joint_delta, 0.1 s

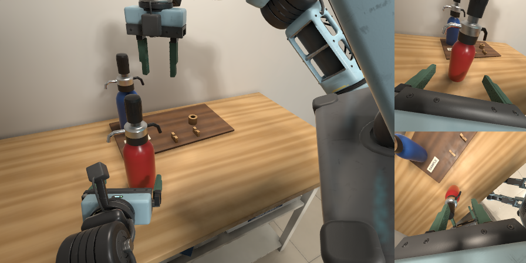R joints 165 17 -113 68 -48 99 121, 546 -124 329, -2 1 -100, -96 -26 2, 51. L joints 62 16 -21 118 -120 72 -18, 537 30 126, 41 -84 -36, -90 -44 1, 110. Torso joints 329. Base. Camera 297 292 504, 28 -77 -58, -92 -38 6

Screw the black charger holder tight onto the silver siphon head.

done
